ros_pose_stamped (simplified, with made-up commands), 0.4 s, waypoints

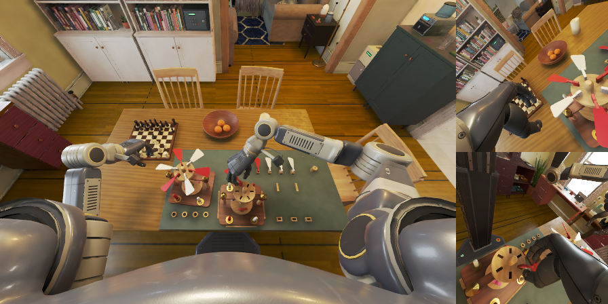R 333 -50 292, -11 -10 -99, -46 89 -3, 26, tips 15 26 125, 24 67 126, 6 68 125, -10 40 66, -21 40 59. L 414 341 318, 0 0 -100, -98 18 0, 36, tips 15 -21 125, 24 -72 126, 6 -72 125, -10 -40 66, -21 -39 60. Base. Head 0 58. Camera 102 1 872, 53 0 -85, 0 -100 0
right_pose: {position: {x: 0.3334, y: -0.0503, z: 0.2923}, orientation: {x: 0.237, y: -0.969, z: 0.033, w: 0.066}}
right_gripper: {position: 0.0259}
right_thumb: {thumb_x: 0.0154, thumb_y: 0.0264, thumb_z: 0.1247}
right_index: {index_x: 0.0238, index_y: 0.0670, index_z: 0.1259}
right_middle: {middle_x: 0.0061, middle_y: 0.0676, middle_z: 0.1253}
right_ring: {ring_x: -0.0098, ring_y: 0.0400, ring_z: 0.0664}
right_little: {little_x: -0.0211, little_y: 0.0395, little_z: 0.0592}
left_pose: {position: {x: 0.4135, y: 0.3411, z: 0.3179}, orientation: {x: 0.641, y: -0.768, z: 0.000, w: 0.002}}
left_gripper: {position: 0.0360}
left_thumb: {thumb_x: 0.0150, thumb_y: -0.0210, thumb_z: 0.1246}
left_index: {index_x: 0.0243, index_y: -0.0722, index_z: 0.1255}
left_middle: {middle_x: 0.0059, middle_y: -0.0720, middle_z: 0.1254}
left_ring: {ring_x: -0.0096, ring_y: -0.0401, ring_z: 0.0657}
left_little: {little_x: -0.0210, little_y: -0.0395, little_z: 0.0595}
base: {forward: 0.0000, left: 0.0000, turn_left: 0.000}
head: {pan: -0.001, tilt: 1.012}

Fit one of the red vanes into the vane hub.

right_pose: {position: {x: 0.3337, y: -0.0497, z: 0.2704}, orientation: {x: 0.237, y: -0.969, z: 0.032, w: 0.068}}
right_gripper: {position: 0.0113}
right_thumb: {thumb_x: 0.0154, thumb_y: 0.0345, thumb_z: 0.1248}
right_index: {index_x: 0.0238, index_y: 0.0586, index_z: 0.1260}
right_middle: {middle_x: 0.0061, middle_y: 0.0616, middle_z: 0.1254}
right_little: {little_x: -0.0209, little_y: 0.0396, little_z: 0.0593}
left_pose: {position: {x: 0.4139, y: 0.3409, z: 0.3178}, orientation: {x: 0.641, y: -0.768, z: 0.000, w: 0.002}}
left_gripper: {position: 0.0361}
left_thumb: {thumb_x: 0.0150, thumb_y: -0.0211, thumb_z: 0.1246}
left_index: {index_x: 0.0242, index_y: -0.0722, index_z: 0.1255}
left_middle: {middle_x: 0.0059, middle_y: -0.0721, middle_z: 0.1254}
left_little: {little_x: -0.0217, little_y: -0.0395, little_z: 0.0591}
